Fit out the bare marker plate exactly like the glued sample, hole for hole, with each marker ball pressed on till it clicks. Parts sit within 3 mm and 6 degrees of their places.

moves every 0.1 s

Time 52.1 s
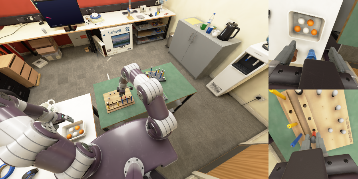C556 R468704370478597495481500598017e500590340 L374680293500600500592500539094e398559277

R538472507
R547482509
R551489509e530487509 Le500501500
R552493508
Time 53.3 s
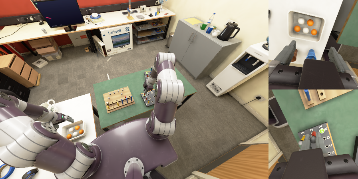C556 R530691371477597495481500598017e540575340 L373680293500600500592500539094e398559277

R547508481
R542518482
R532528487500500500500
R521535491
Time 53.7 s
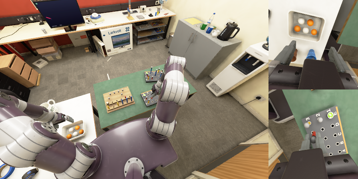C556 R547699364476597495481500598017e553580340 L373680293500600500592500539094e397559277

R511531495
R504522497
R501511498
hold
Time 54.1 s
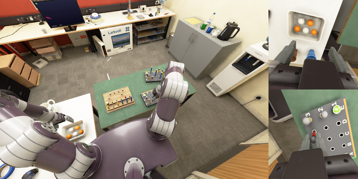C556 R550709363477597495481500598017e555589341 L373680293500600500592500539094e397559277

hold
hold
hold
hold
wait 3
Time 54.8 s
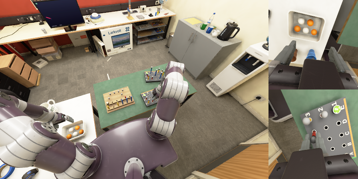C556 R550709363477597495481500598017e555589341 L373680293500600500592500539094e397559277

R499502499500500499500
R499505500
R499507500500500499500
R500508499
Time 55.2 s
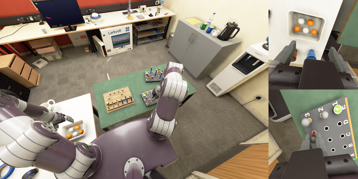C556 R549711363478597495481501598017e555591342 L373680293500600500592500539094e397559277

R501510499
R500510499
R500508499
R500506499
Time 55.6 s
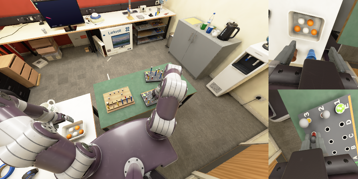C556 R549716363478597495481501598017e555595343 L373680293500600500592500539094e397559277

R500504499
hold
hold
hold
R500501499500500500515
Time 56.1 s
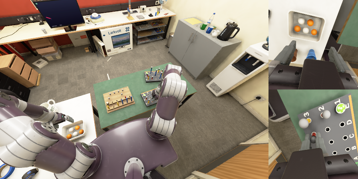C556 R550716363478597495481501598017e555596343 L373680293500600500592500539094e397559277

hold
hold
hold
hold
hold
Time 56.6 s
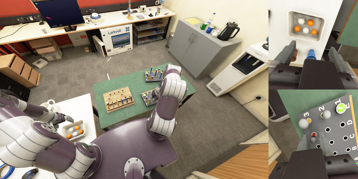C556 R549717363478597495481501598032e555596343 L373680293500600500592500539094e397559277

R501492499500500500506
R500484500
R498475500
R494469501
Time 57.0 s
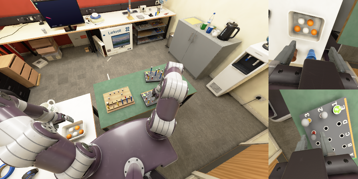C556 R549709363478598495481501598038e554590342 L373680293500600500592500539094e397559277

R481467505
R468469511
R458479515
R452490516
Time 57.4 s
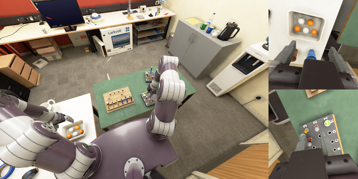C556 R534698369479598495481501598038e545580342 L373680293500600500592500539094e398559277

R450498517
R449503517
R449506516
R449508513
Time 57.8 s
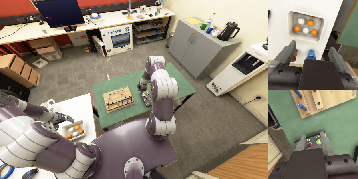C556 R512700376479598494481502598038e530583345 L373680293500600500592500539094e398559277

R449508510
R448508507
R447508503
R447508498
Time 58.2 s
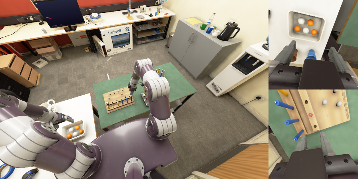C556 R492703378479598494481502598038e515589346 L373680293500600500592500539094e398559277

R448508494
R449508491
R449508487501500501500
R450508483
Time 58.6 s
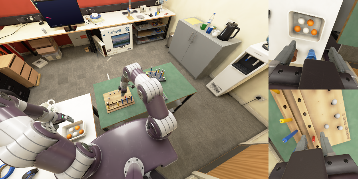C556 R470707375479598495481501598038e501594343 L374680293500600500592500539094e398559277

R451508480
R452508478
R453508477
R453509477
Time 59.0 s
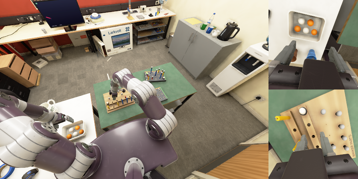C556 R446711365479598495481501598038e488599337 L374680293500600500592500539094e398559277

R456509477
R461509480
R471509485
R481509489
